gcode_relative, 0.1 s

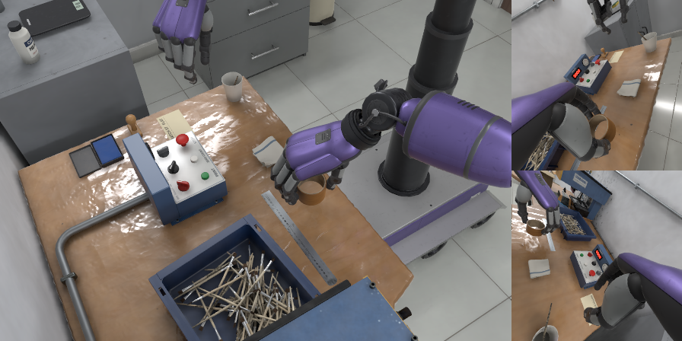R 685 -285 210, 0 0 -100, 77 64 0, 36, tips 26 38 218, 27 125 219, 11 77 130, -17 71 115, -37 69 104. L 588 164 98, -1 1 -100, -82 57 1, 71, tips 26 -33 217, 37 -130 219, 7 -130 219, -21 -125 213, -48 -128 191. Camera 1043 774 1129, -27 -55 -79, -87 50 -5

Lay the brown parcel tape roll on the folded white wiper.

T2 G91 G1 X0.3 Y-23.1 Z0.8 A0.0 B0.0 C0.0 S56.4
